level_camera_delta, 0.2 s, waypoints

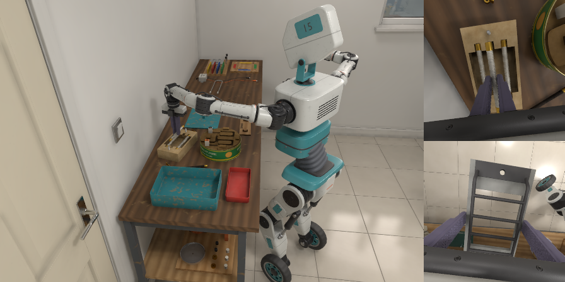R 569 867 2007, 0 100 0, -21 0 -98, 120. L -227 914 1508, 0 100 0, 92 0 -39, 13. Base. Camera 1025, -2 54 84, 100 3 0

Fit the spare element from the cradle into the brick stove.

R500498500500500500490 L501504500500500500495
